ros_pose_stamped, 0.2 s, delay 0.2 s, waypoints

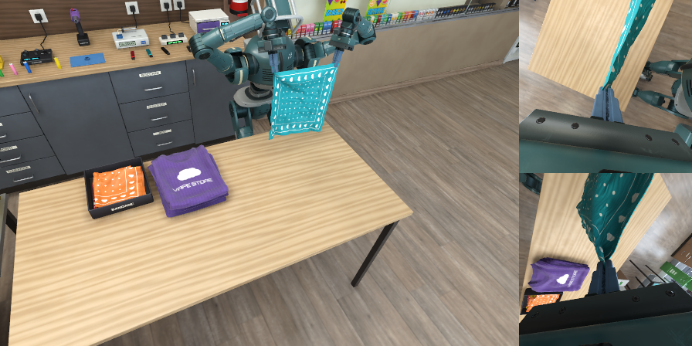R 362 -160 459, 46 -1 -89, 67 67 34, 3. L 358 162 427, 25 -33 -91, -97 -17 -20, 2. Base. Camera 1437 -784 1102, -61 34 -72, 43 90 6
right_pose: {position: {x: 0.3622, y: -0.1598, z: 0.4590}, orientation: {x: 0.398, y: 0.887, z: 0.093, w: 0.216}}
right_gripper: {position: 0.0025}
left_pose: {position: {x: 0.3584, y: 0.1617, z: 0.4275}, orientation: {x: 0.735, y: -0.644, z: 0.207, w: 0.046}}
left_gripper: {position: 0.0019}
base: {forward: 0.0000, left: 0.0000, turn_left: 0.000}

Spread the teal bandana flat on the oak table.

right_pose: {position: {x: 0.3241, y: -0.1583, z: 0.4490}, orientation: {x: 0.397, y: 0.888, z: 0.091, w: 0.212}}
right_gripper: {position: 0.0000}
left_pose: {position: {x: 0.3204, y: 0.1632, z: 0.4375}, orientation: {x: 0.722, y: -0.671, z: 0.167, w: 0.018}}
left_gripper: {position: 0.0000}
base: {forward: 0.0000, left: 0.0001, turn_left: 0.000}
